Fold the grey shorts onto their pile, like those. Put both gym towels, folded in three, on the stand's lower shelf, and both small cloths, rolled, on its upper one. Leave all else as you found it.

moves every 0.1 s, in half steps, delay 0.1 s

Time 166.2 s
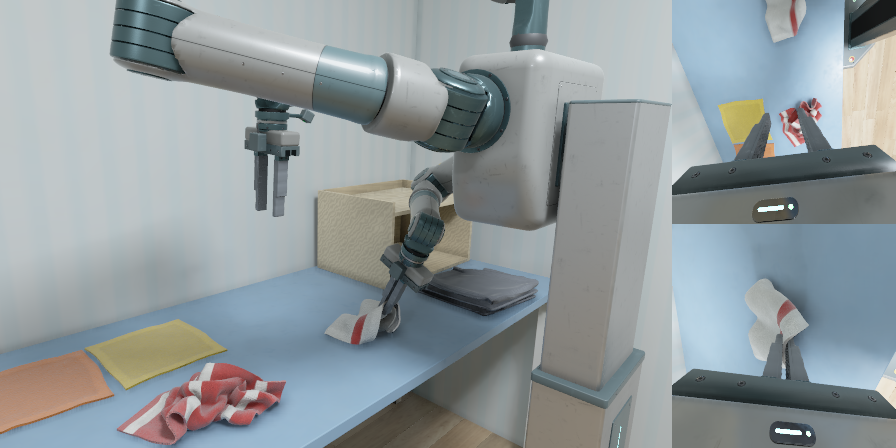C512 R531622543470590531564543437006e572547602 L463549500495600505570507429050e439473417

R507442495479500478500
R509440495479500478500
R511438493479500478500
R510436490478500480500
R510436490478500480500
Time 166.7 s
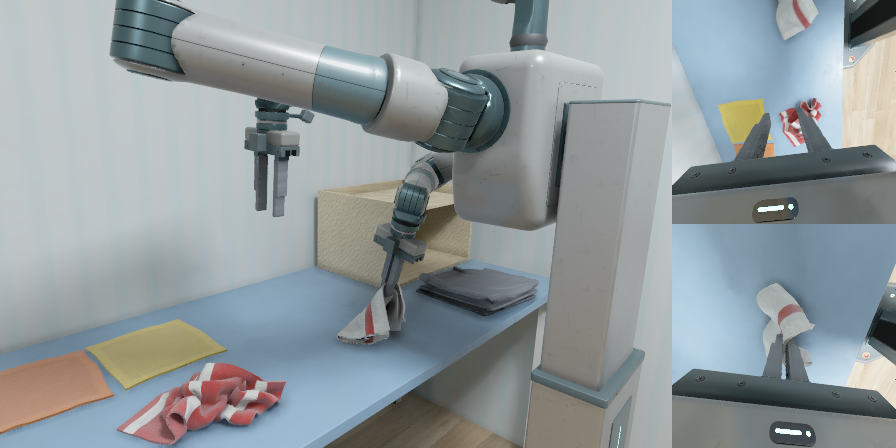C512 R532609542483597517569524432006e572537608 L463549500495600505570507429050e440473416

R509438492479500481500
R508456493484500485500
R505474497
hold
hold
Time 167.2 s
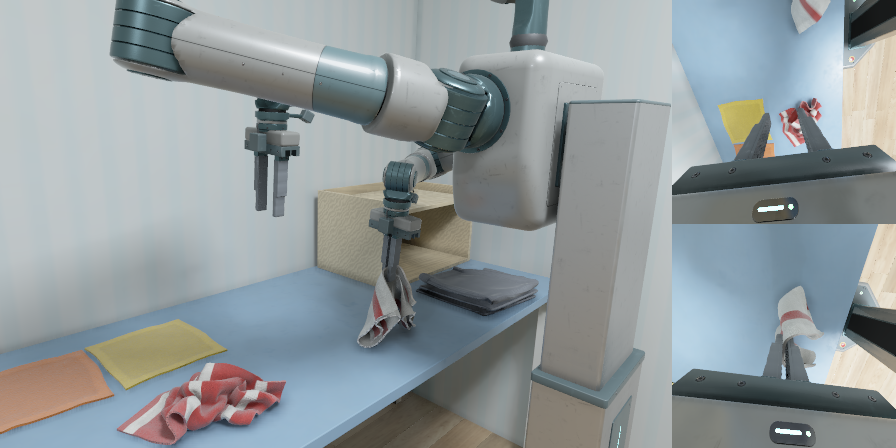C512 R533600540494600506571509430006e573529613 L463549499495600505570507429050e440473416

hold
hold
hold
R504500501
hold
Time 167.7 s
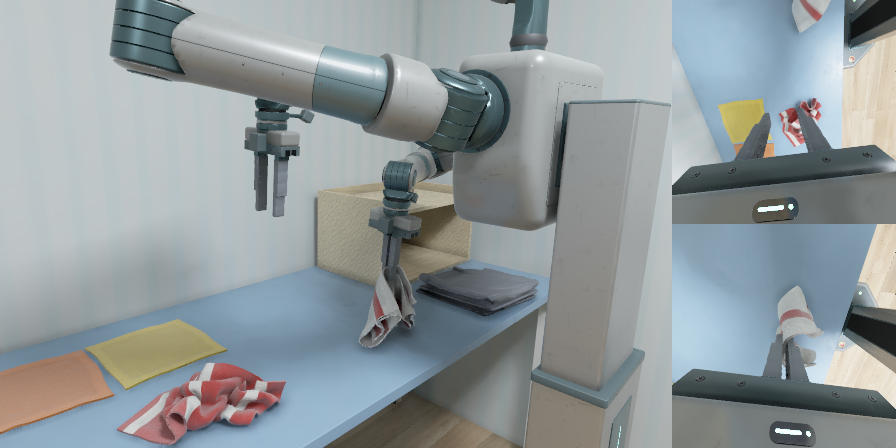C512 R533600540494600506571509430006e573529613 L463549499495600505570507429050e440473416

hold
hold
hold
hold
hold
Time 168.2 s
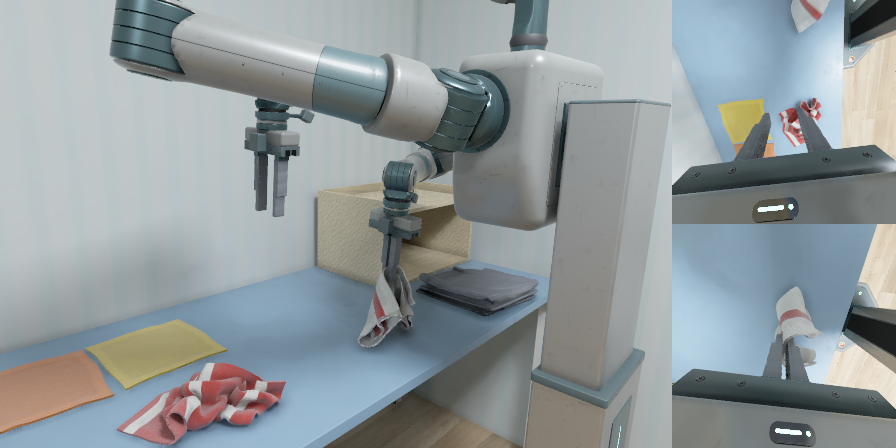C512 R533600541494600506571509430006e574529613 L463549499495600505570507429050e440473416

hold
hold
hold
hold
hold
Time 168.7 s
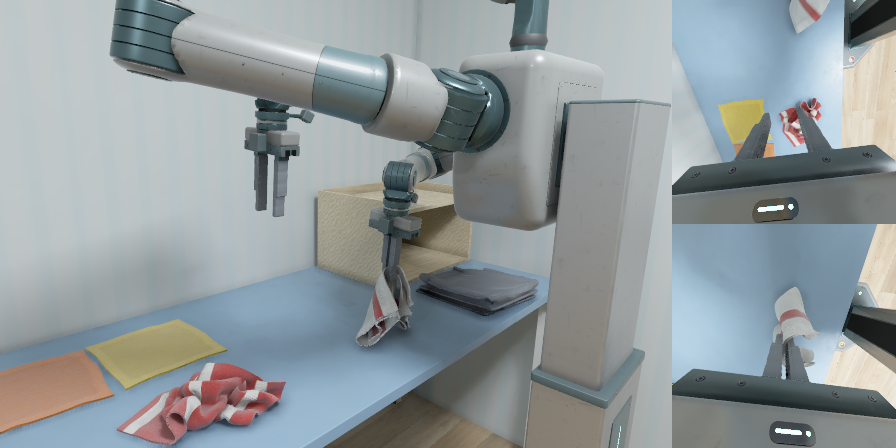C512 R533600541494600506571509430006e574529613 L463549499495600505570507429050e440473416

hold
hold
hold
hold
hold
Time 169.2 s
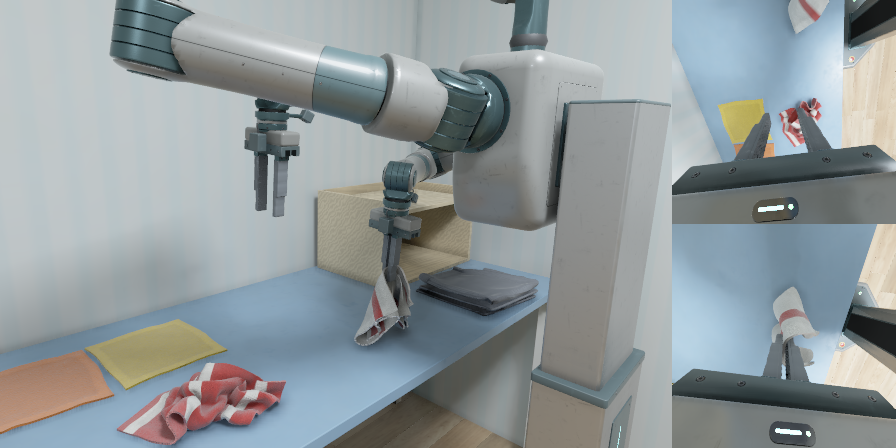C512 R533600541494600506571509430006e574529613 L463549499495600505570507429050e440473416

hold
hold
hold
hold
hold
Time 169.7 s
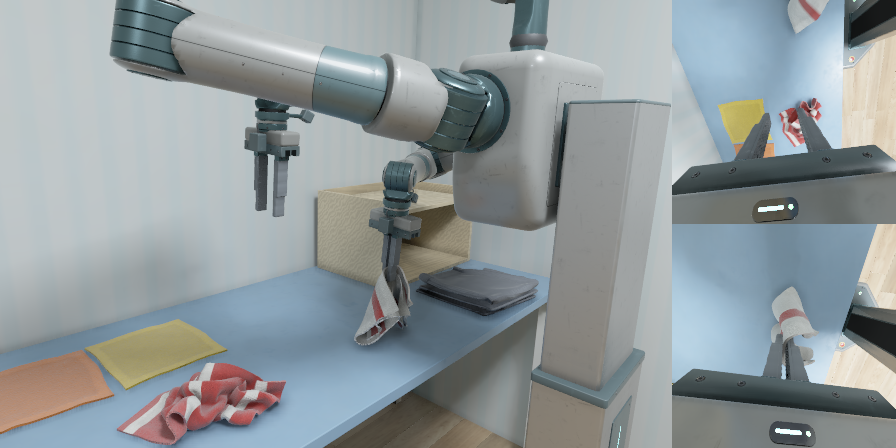C512 R533600541494600506571509430006e574529613 L463549499495600505570507429050e440473416

hold
hold
hold
hold
hold
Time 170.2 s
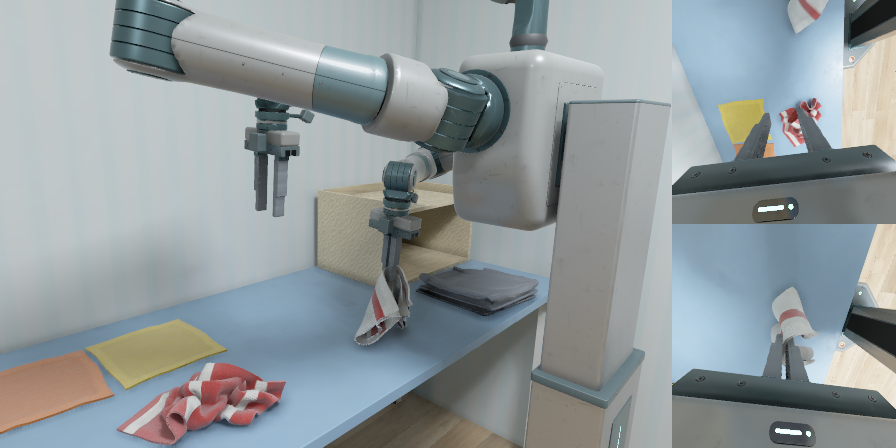C512 R533600541494600506571509430006e574529613 L463549499495600505570507429050e440473416

hold
hold
hold
hold
hold
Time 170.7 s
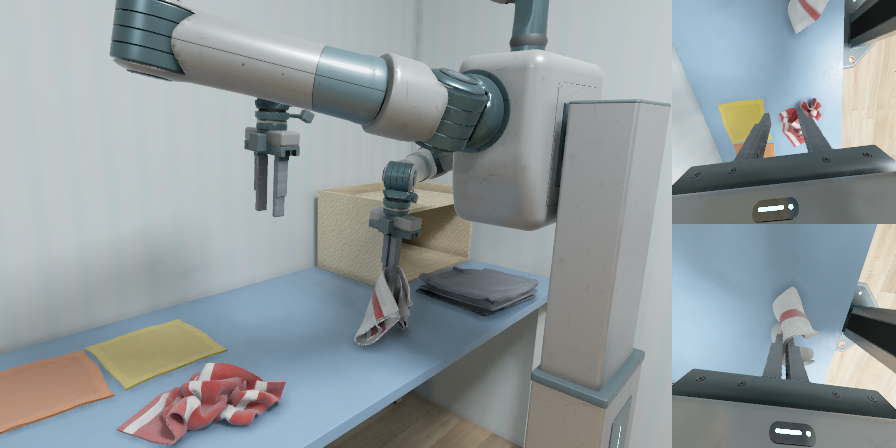C512 R533600541494600506571509430006e574529613 L463549499495600505570507429050e440473416

hold
hold
hold
hold
hold
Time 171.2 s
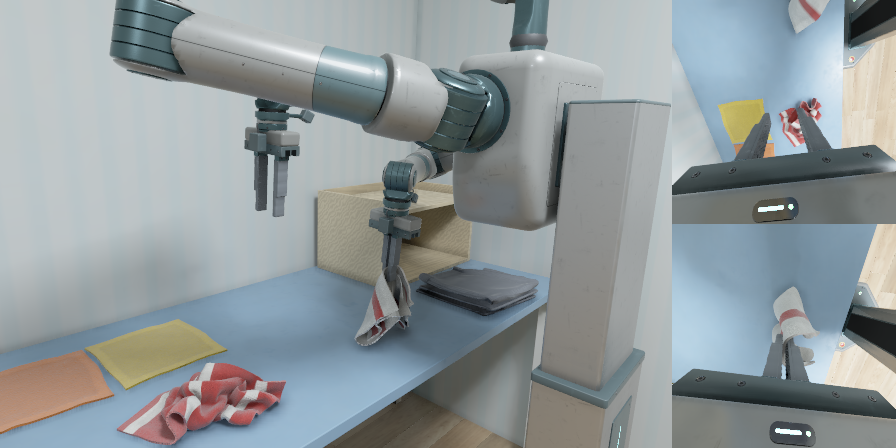C512 R533600541494600506571509430006e574529613 L463549499495600505570507429050e440473416

hold
hold
hold
R499518504497500498500
R495536509495500493500
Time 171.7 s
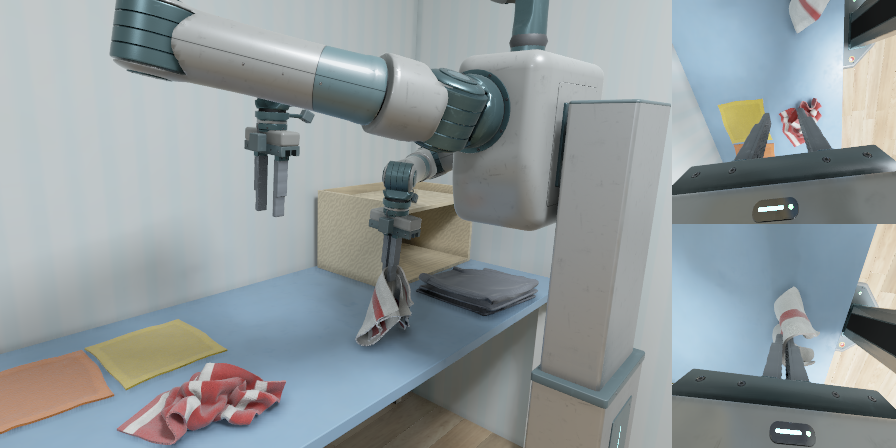C512 R533600541494600506571509430006e574529613 L463549499495600505570507429050e440473416

R490550515493500492500
R485550519492500491500
R480548522489500491500
R477546525487500490500e516508505
R476544527486500489500
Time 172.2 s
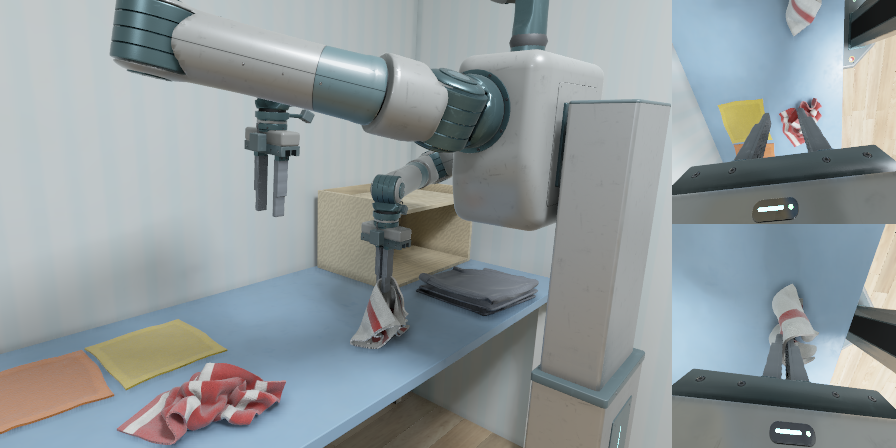C512 R530610544500600501571501430006e577533613 L463549500495600505570507429050e440473416

R475542528489500488500
R475540528489500488500
R475538528487500490500
R473538530487500490500
R473538530486500489500
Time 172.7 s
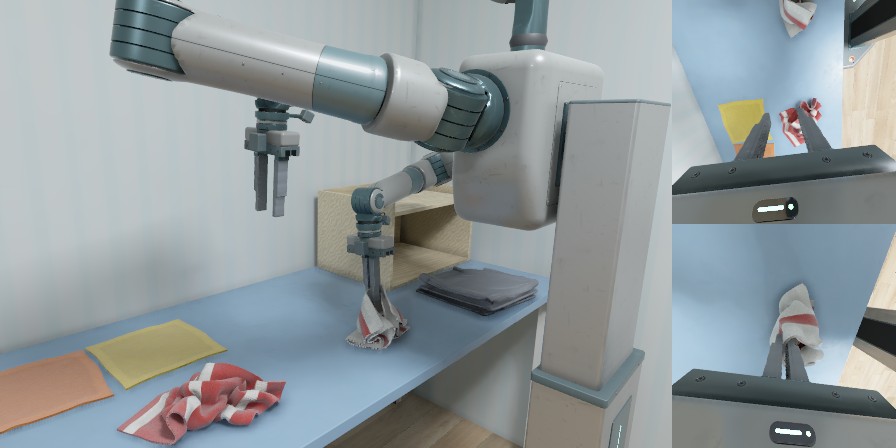C512 R524619550508599492571489430006e578534613 L463549499495600505570507429050e440473416

R473536530487500487500
R471534530487502487500
R469534532487500487500
R469534532487500487500
R472532532486500486500
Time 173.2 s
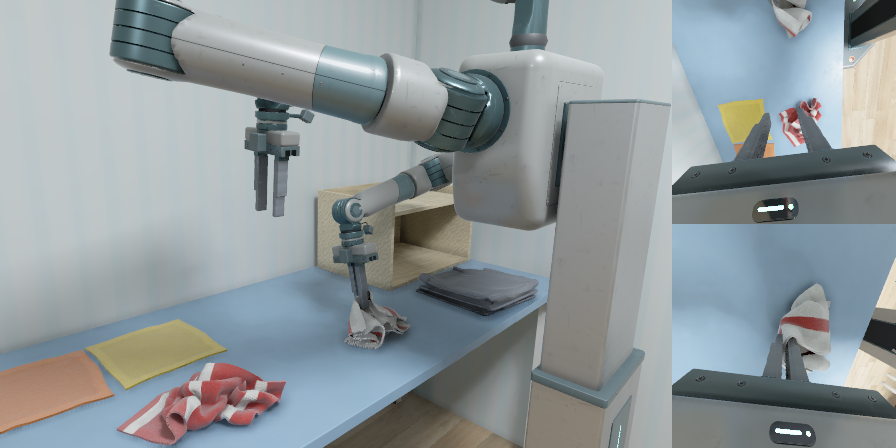C512 R518627556517597483569476432006e577538611 L463549499495600505570507429050e440473416

R472530532486500486500
R469528532484500485500
R468526533484500485500
R468526533484500485500
R472524532484500485500
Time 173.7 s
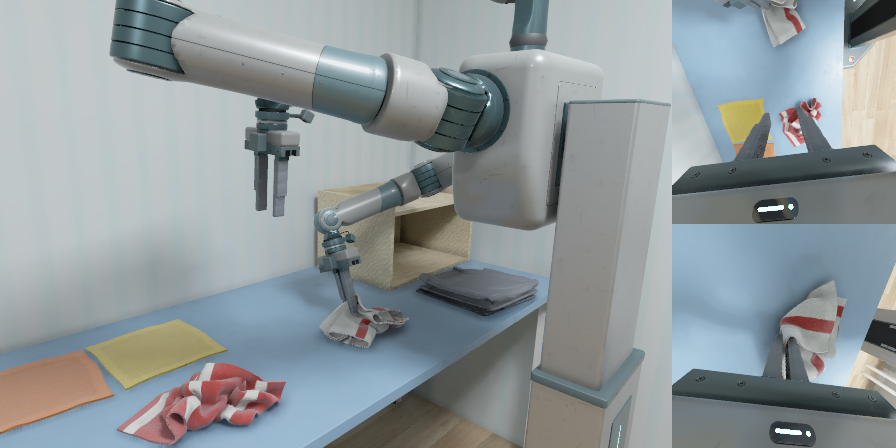C512 R511633563528592473565461435006e570542604 L463549499495600505570507429050e440473416

R480516522
R491506511494500495500
hold
hold
hold
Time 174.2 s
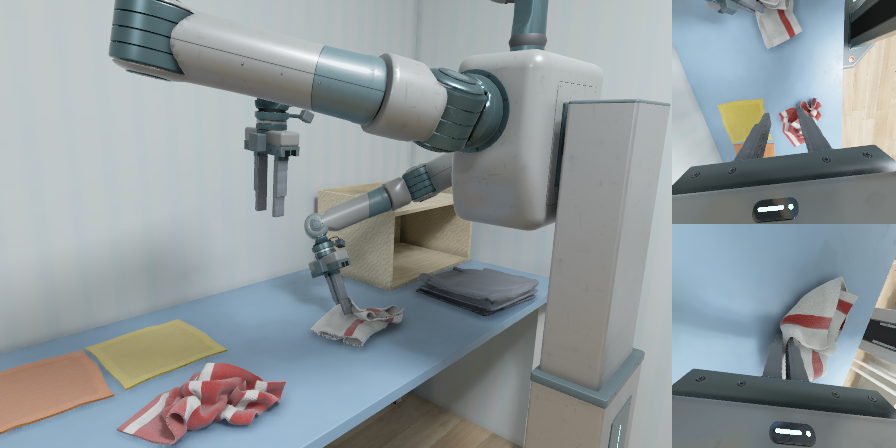C512 R507636567533588467563453438006e564544598 L463549499495600505570507429050e440473416

hold
hold
R502498501500500500503
R502496501502500501513
R502496501503500502500
R500492503505500504505
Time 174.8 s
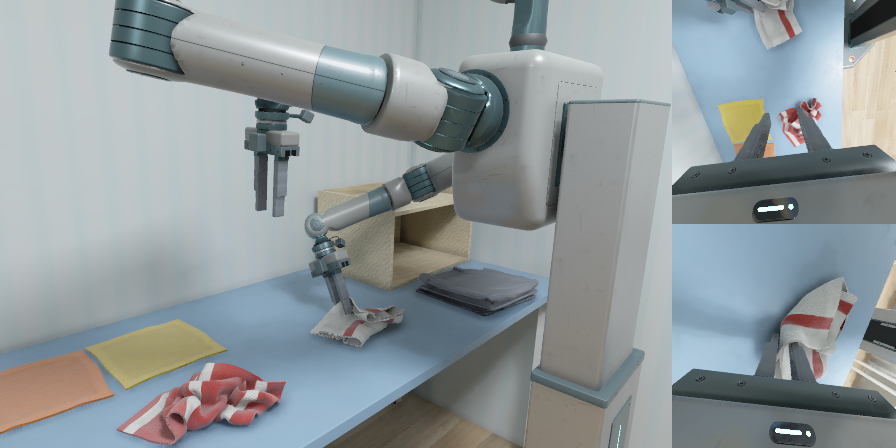C512 R507636567533589467563454438019e564544598 L463549499495600505570507429050e440473416

R497482507506500505500
R491468511507500508500e499474517
R485454516508500509500
R482444516508500509500
R486440512510500510500
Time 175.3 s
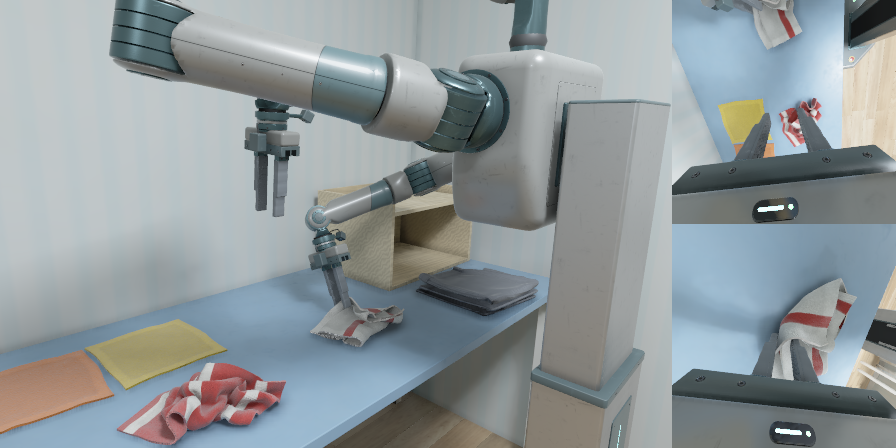C512 R505631569529592472565460436024e565540601 L463549499495600505570507429050e440473416

R492438504513500513500
R504444488516500515500
R516450474518500519500
R526458464518500519500
R531460458518500519500e523468529
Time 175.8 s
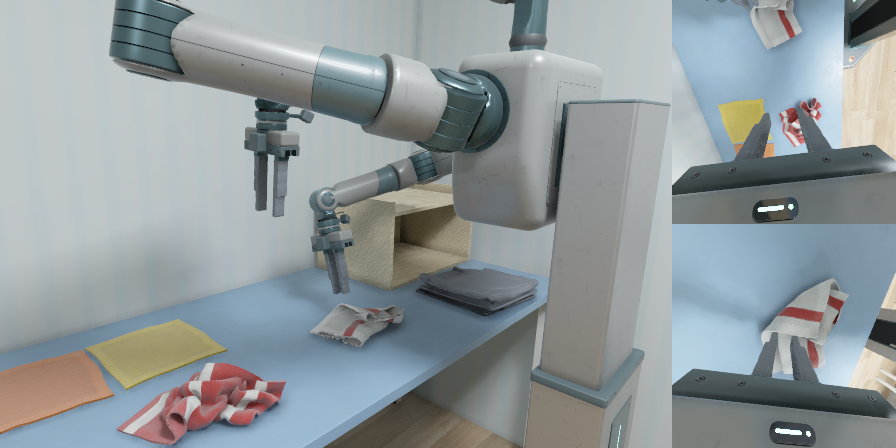C512 R504620568519597482569474432024e568533608 L463549499495600505570507429050e440473416

R532462457518500519500e518472522
R531462458516500518500
R522474469511500512500
R514486483
R507494495
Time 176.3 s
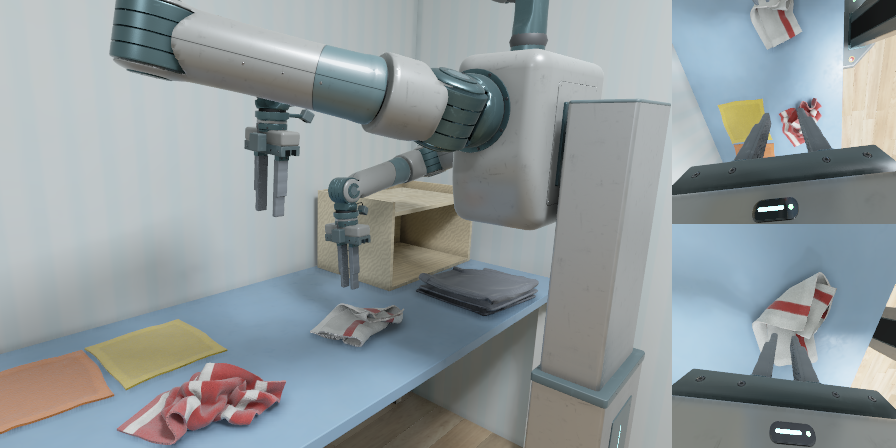C512 R510613560507600494571491430024e573527613 L463549499495600505570507429050e440473416

hold
hold
hold
R506500499502514501500
R508502499502530501503
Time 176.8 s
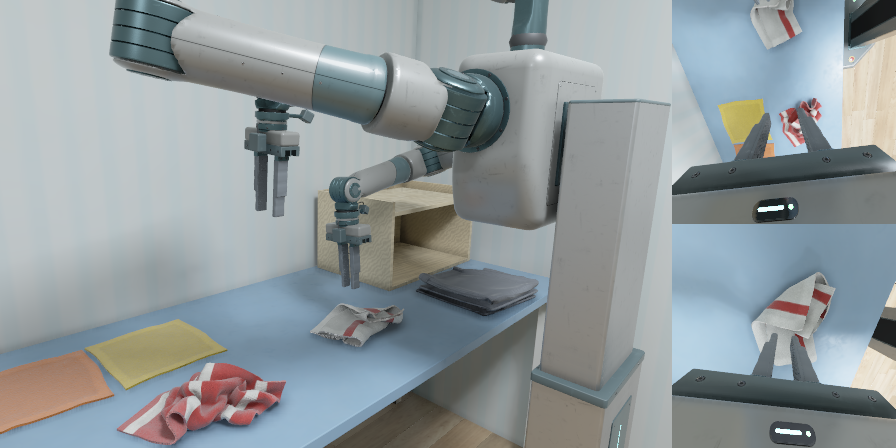C512 R510613560507600494570491430024e573527613 L463549500495600505570507429050e439473416

R510504500503540502500
R512504502504544501500
R512504502504546501500
R513504500504546501500
R511504499504546501500
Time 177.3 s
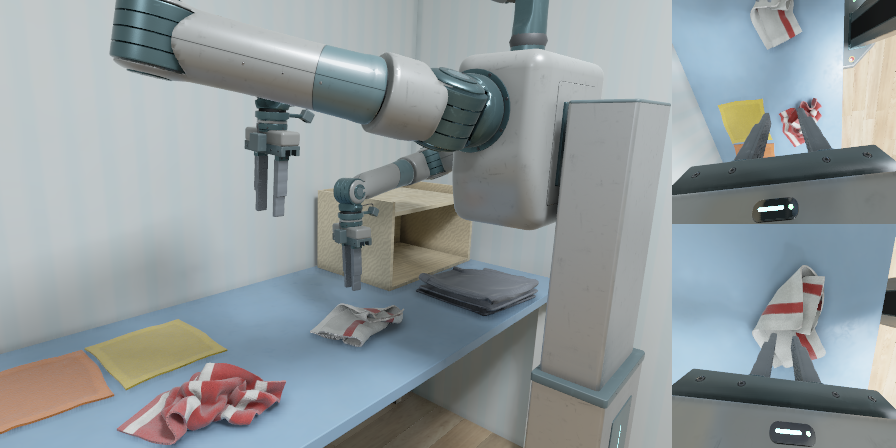C512 R511614560504600495548493412027e575529613 L463549500495600505570507429050e440473416

R510504500504544501503
R510504500502544501500e509510502
R512504502502544501500
R512504502503546502500
R513504500504546501503
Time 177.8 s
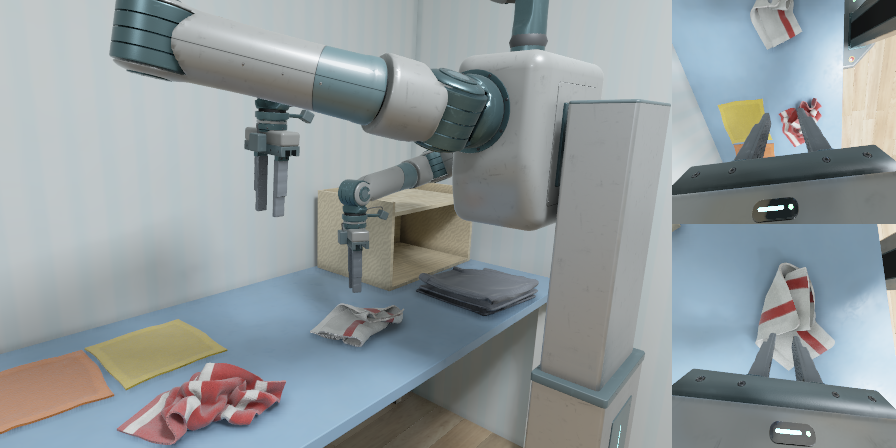C512 R513615560502600496517496402030e578532614 L463549499495600505570507429050e440473416

R510504500504546501500
R510502500504544501500
R510504500503544500500
R510504500503544500500
R510508500502546501500
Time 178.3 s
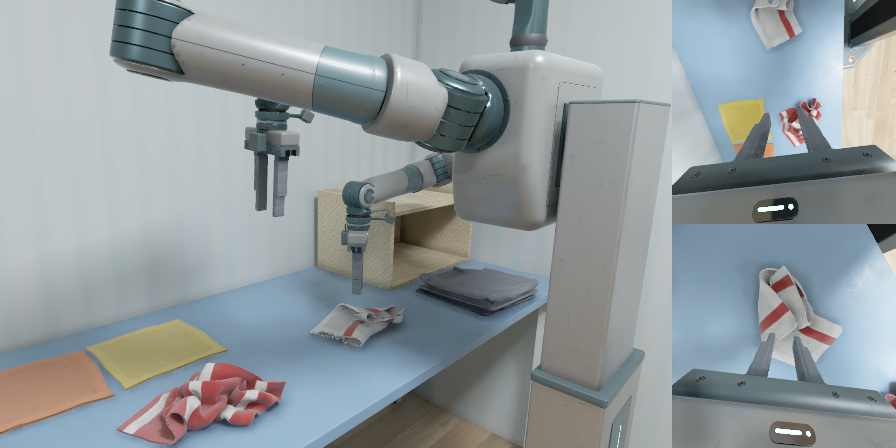C512 R515616560501600499485499401033e580535614 L463549499495600505570507429050e440473416

R510510500503546502503
R510516500502546501500
R510520500502544501500
R508524499500544500500e509524492
R508526499500544500500
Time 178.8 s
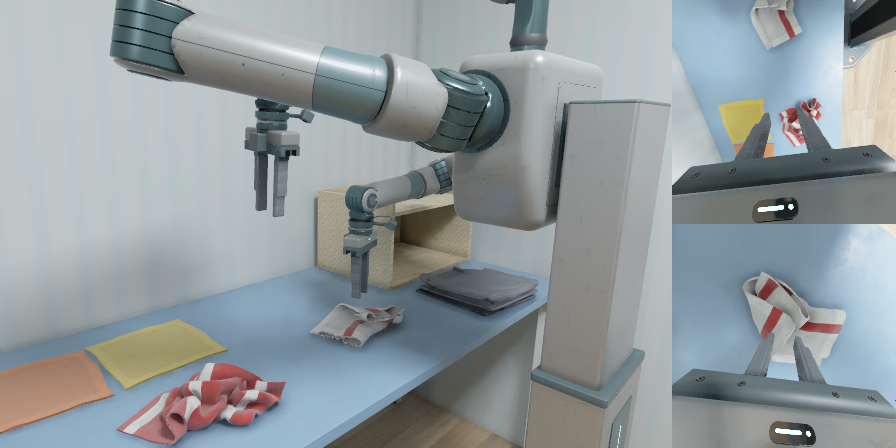C512 R516619560500600500453500411036e582540612 L463549499495600505570507429050e440473416

R507526498500546500500
R507526498500544500500
R506518499500530500500
R504508501500516500500
R504502501
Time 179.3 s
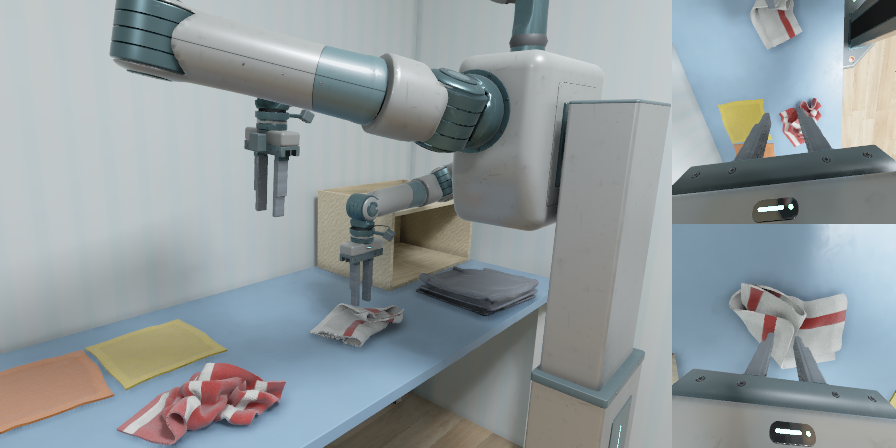C512 R517624560500600499430500428036e585546611 L463549499495600505570507429050e440473416

hold
hold
R500506500
R499516502
R497522500
R499524502
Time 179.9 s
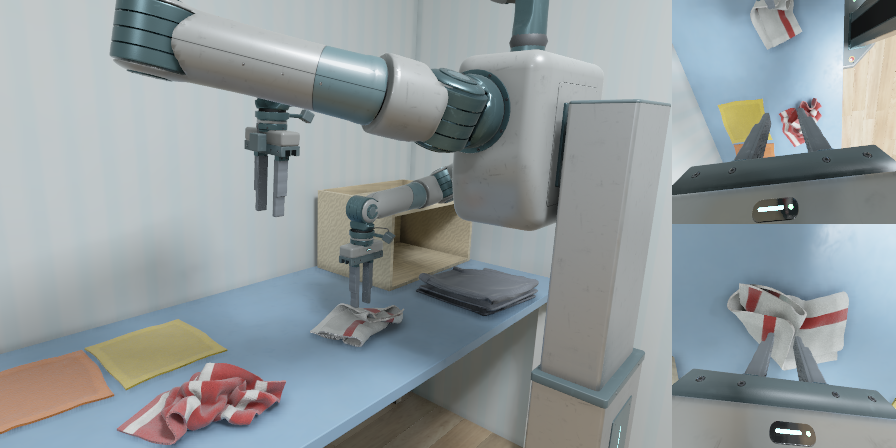C512 R517626560500600500429500429036e585547610 L463549499495600505570507429050e440473416

R497524500
R499524502
R499516502
hold
R500500500502500501497
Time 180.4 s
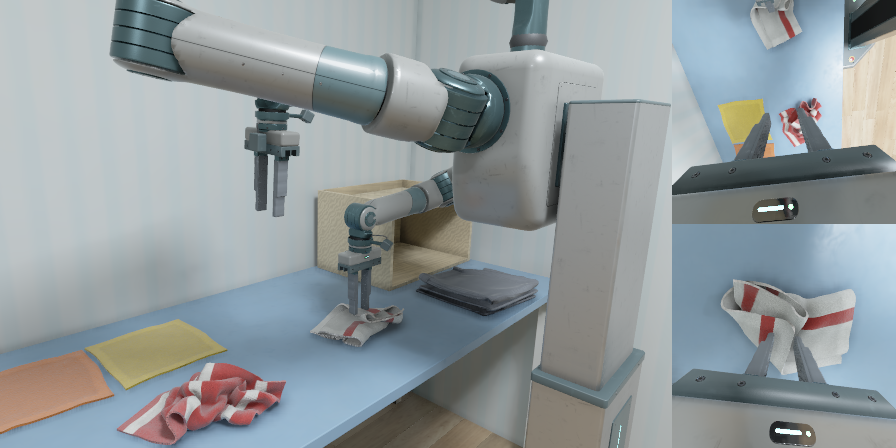C512 R516631560501600499429500429036e585549608 L463549499495600505570507429050e440473416

R503498500502500501509
R503498500
hold
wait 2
R503498500500500500494
R504498501500500500490
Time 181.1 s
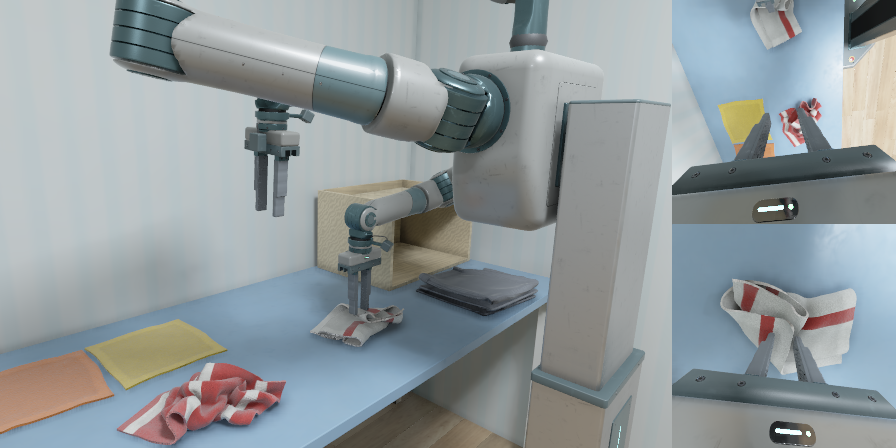C512 R516631560500600500429500429035e585550608 L463549499495600505570507429050e440473416

R506500502
R505500504500500500492
R505500504
R505498504500500500494
R507498503
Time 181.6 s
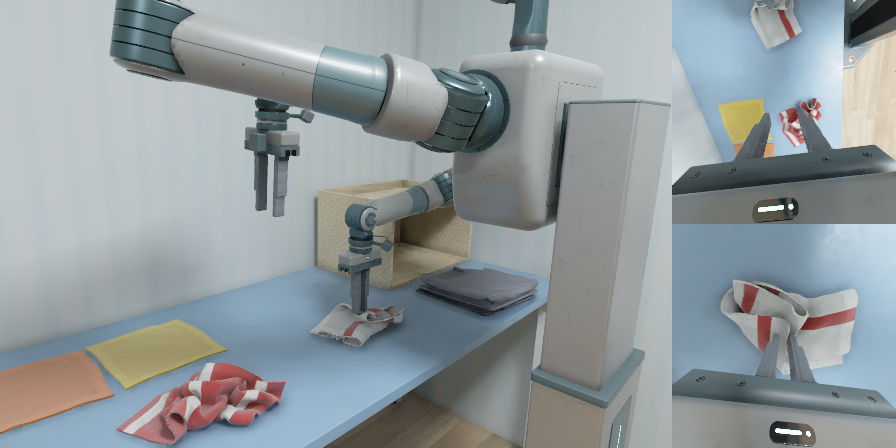C512 R516631561500600500429500429017e585550609 L463549499495600505570507429050e440473416

R507498503499500502497
hold
R505500504500500500495
R505500504
R505500504
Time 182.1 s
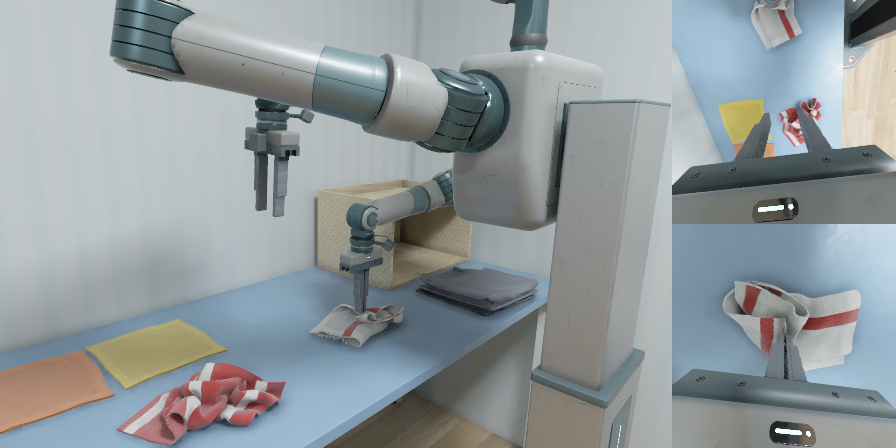C512 R517631561500600500429500429003e586550609 L463549499495600505570507429050e440473416

hold
R504498501
hold
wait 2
R504478508500488500500
R503458515500474500500e495460522
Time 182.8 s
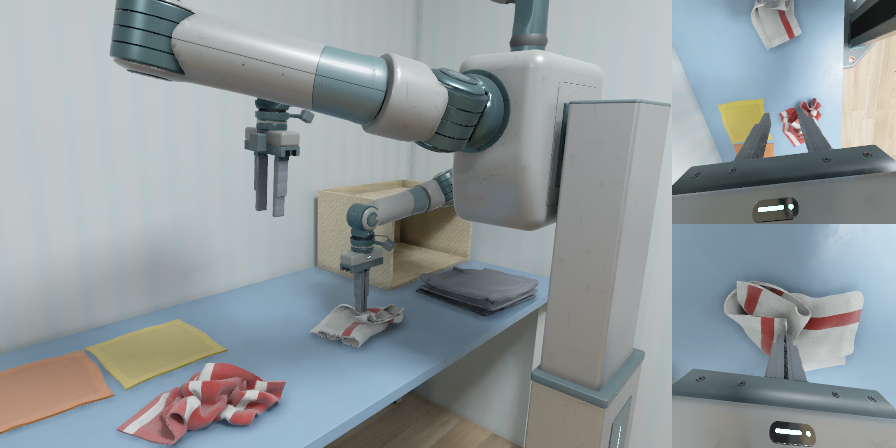C512 R518631562500600500429500429003e587549609 L463549499495600505570507429050e440473416

R503448525500464500500
R503452528500460500500
R503464528500456500500
R504476527500454500500
R504484527500454500500
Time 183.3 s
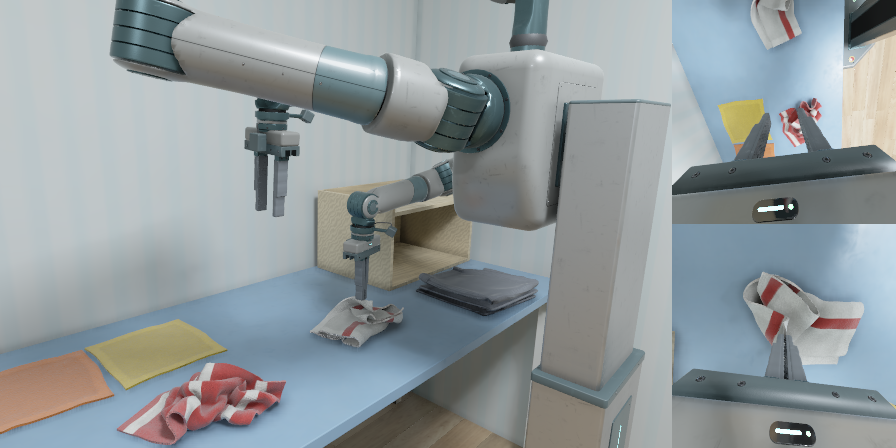C512 R518623566500600500447500415003e587541614 L463549499495600505570507429050e440473416

R502486527500454500500
R503486528500454500500
R503488531500454500500
R503490531500454500500
R503492531500454500500
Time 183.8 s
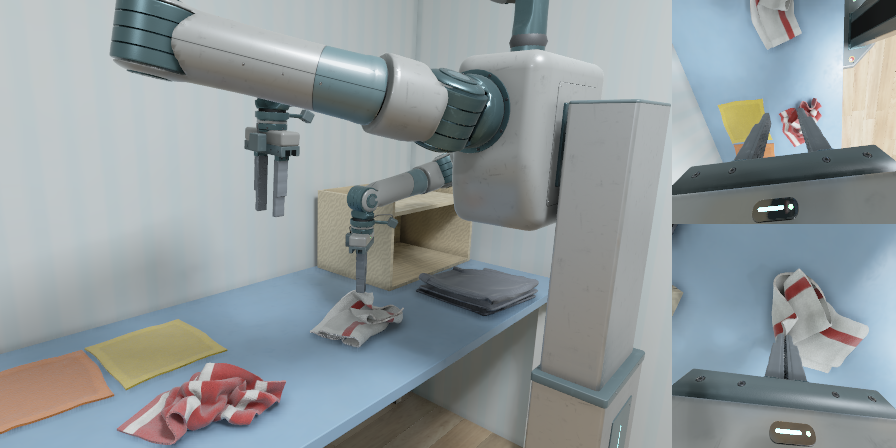C512 R518620572500600500478500402003e588536617 L463549499495600505570507429050e440473416

R502494530500452500500
R502496530500452500500e500474510
R502500527500454500500
R500504528500454500500
R502506527500454500500
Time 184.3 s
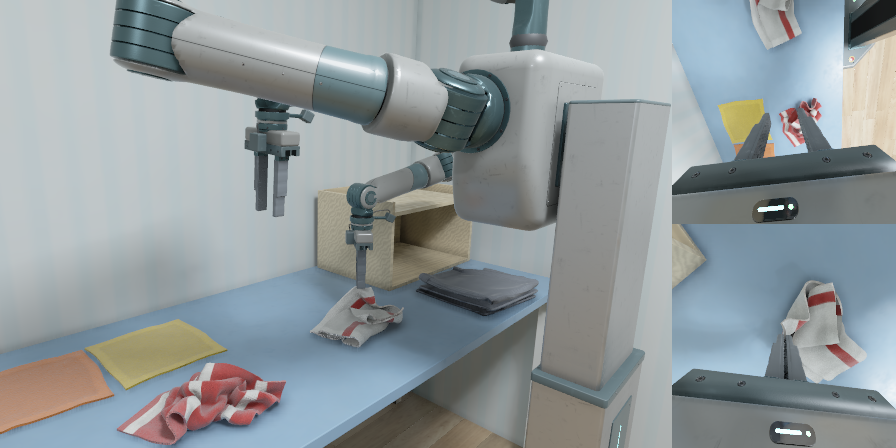C512 R518619578501600500512500401003e589531620 L463549499495600505570507429050e440473416

R502510527500454500500
R502512527502454501500
R500514526502454501500
R498514524500454503500
R500514526500454500500
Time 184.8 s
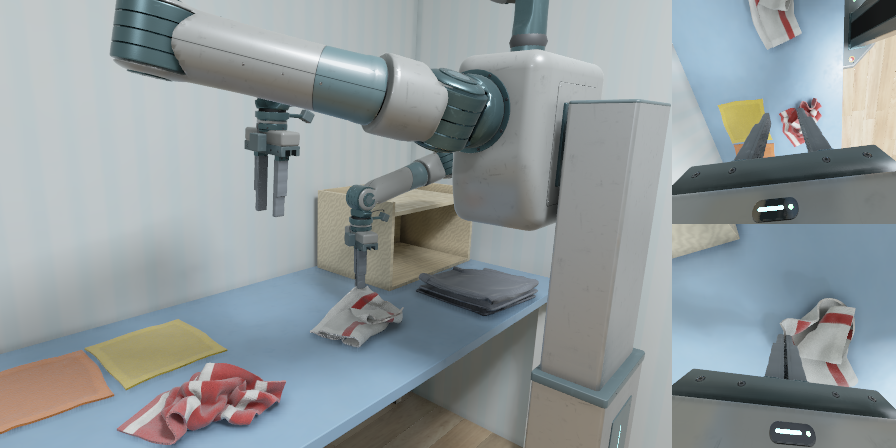C512 R517622584500600500543500410003e590529621 L463549500495600505570507429050e440473416

R500514526500452500500
R498514524500456500500
R499510517500468500500
hold
hold
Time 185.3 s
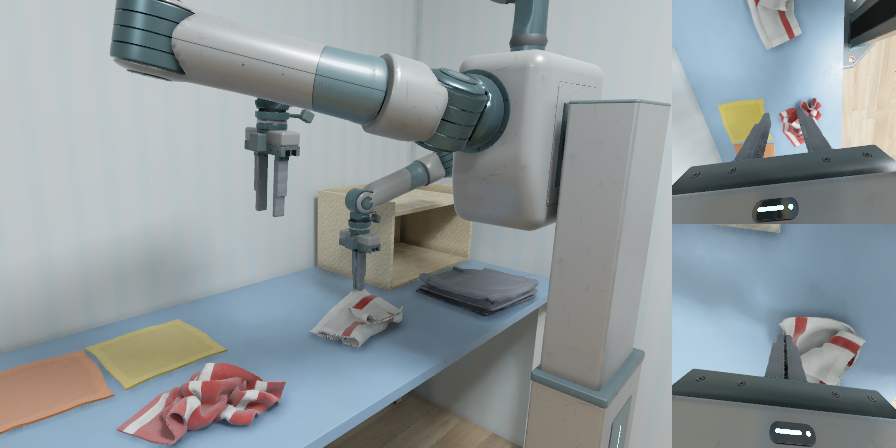C512 R517625589500600500569500427003e590528621 L463549500495600505570507429050e440473416

hold
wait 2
L504498501501500498500
L512502504501500496500
L521506509502500491500e498498509
R503498500 L533510513503500487500
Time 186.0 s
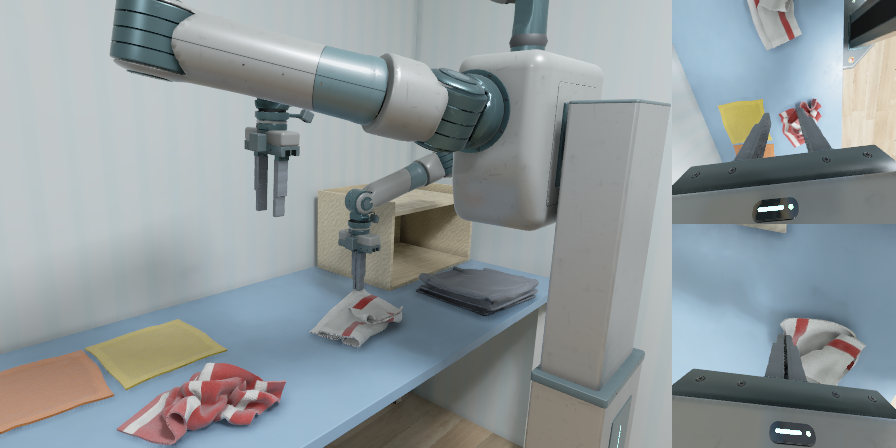C512 R517625589500600500571500429003e590528621 L464549500496600505570507429050e440474416

L543514519505498484500
L555518524507498478500
L566520530510498472500
L576520533512496466500
L587518539513494462500e492528514
